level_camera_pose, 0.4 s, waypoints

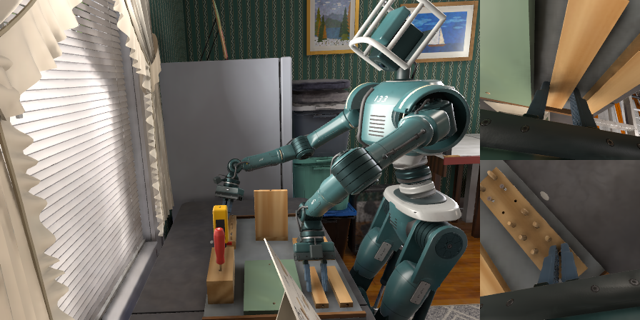R -85 550 1327, -22 89 -40, -86 1 50, 6. L 189 578 859, -1 87 -50, 100 1 0, 33. Base. Camera 1351, -1 23 97, 100 4 0
R479637582478589460414501550006 L547645465499587450600501500033 B500500500

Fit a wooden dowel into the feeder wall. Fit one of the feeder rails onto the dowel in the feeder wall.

R479636582478589460414501550000 L547645465499587450600501500000
